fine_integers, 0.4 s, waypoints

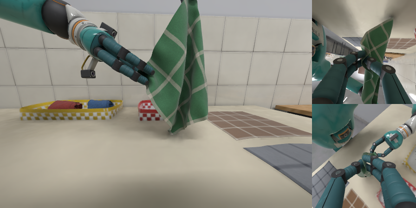R 432 -90 1107, -46 49 -74, 71 70 1, 0, tips 0 -5 145, 12 4 146, -12 4 146. L 409 7 950, -27 -80 -53, 96 -27 -8, 0, tips 0 5 146, 12 -5 148, -12 -4 147. Base. Head -3 12. Camera 185 -5 936, 98 -5 -21, -5 -100 0
43203,-9027,110746,-9406,-22508,-3792,0,0,-476,14483,1152,426,14620,-1151,414,14640,40882,705,95036,18538,14662,-11047,0,0,450,14615,1152,-468,14750,-1151,-424,14708,0,0,0,-505,2103

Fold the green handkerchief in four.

42460,-10289,110095,-11250,-21037,-4897,0,0,716,13875,1152,-481,14218,-1151,-475,14212,40785,2518,96619,19523,15738,-9032,0,0,-1027,13859,1152,755,14192,-1151,706,14174,10,13,0,-505,2105
